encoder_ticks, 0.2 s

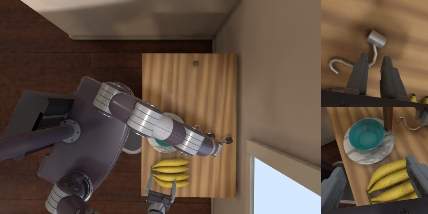R joints 2 48 3 121 68 45 12, 367 -52 1032, -14 67 -73, 98 19 -2, 94. L joints -1 59 37 61 0 21 -151, 500 177 853, 3 0 -100, 46 -89 2, 22. Torso joints 858. Base. Camera 245 255 2172, -2 -2 -100, 90 43 -3
2071,2599,2077,3426,2826,2564,2184,94,2031,2723,2465,2738,2051,2291,329,22,858,0,0,2048

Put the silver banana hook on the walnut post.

2071,2599,2077,3426,2826,2564,2185,94,2025,2761,2463,2715,2051,2277,325,22,858,0,0,2048
